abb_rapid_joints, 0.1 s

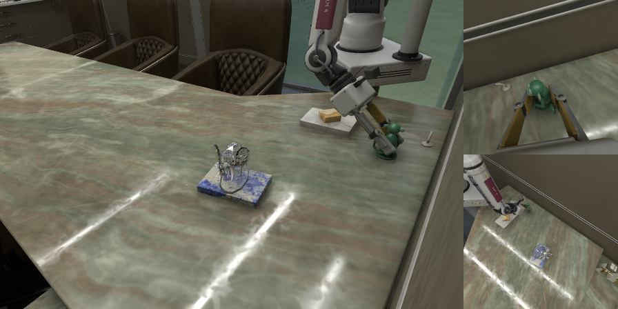R joints -50 49 115 -93 -49 -160, 169 507 39, -50 59 -64, 76 65 0, 40. Camera 601 1060 450, -4 -82 -57, -99 11 -8
MoveAbsJ [-50.2,49.5,115.5,-92.9,-49.3,-160.1], vmax, fine, tool0;
g_MoveTo 40.5;

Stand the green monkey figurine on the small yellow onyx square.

MoveAbsJ [-49.4,46.9,116.6,-94.9,-49.6,-158.3], vmax, fine, tool0;
g_MoveTo 30.8;
